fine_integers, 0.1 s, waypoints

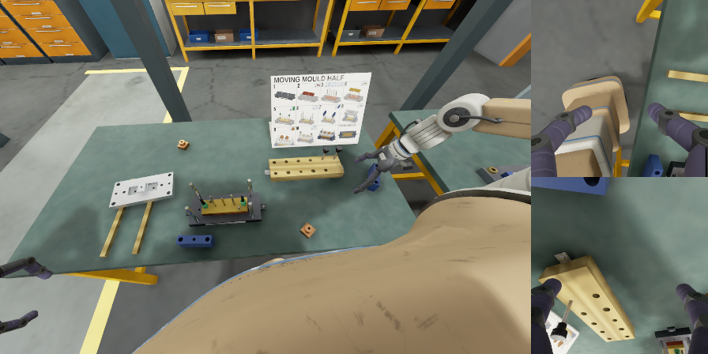R 278 -488 100, 23 28 -93, -75 66 1, 123, tips 0 -71 146, 0 69 147. L 289 416 172, 0 0 -100, 98 -18 0, 58, tips 0 38 145, 0 -37 146. Base. Head -24 56. Camera 79 -30 634, 51 -23 -83, -41 -91 0
27830,-48751,9963,-11561,25504,2252,12342,0,-7064,14637,0,6938,14677,28911,41608,17186,-24088,-20164,86,5844,0,3786,14549,0,-3718,14650,0,0,0,-4264,9760

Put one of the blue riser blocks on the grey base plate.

27396,-53915,9230,-10967,25327,2295,12290,0,-6992,14663,0,6906,14637,28899,41632,17176,-24082,-20149,46,5746,0,3679,14552,0,-3710,14657,-20,-38,-10,-4264,9760
